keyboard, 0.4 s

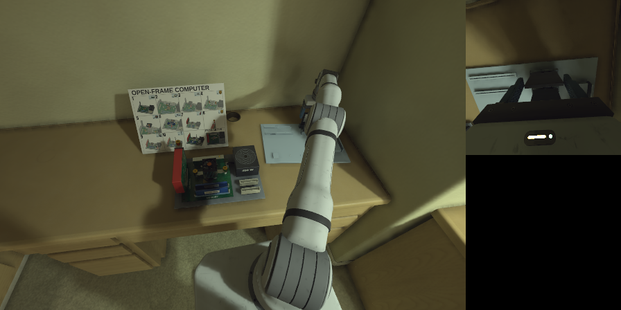R 396 687 831, 0 99 15, 100 0 1, 82. Camera 778, 0 77 64, 100 0 0

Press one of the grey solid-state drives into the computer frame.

> w1 x52
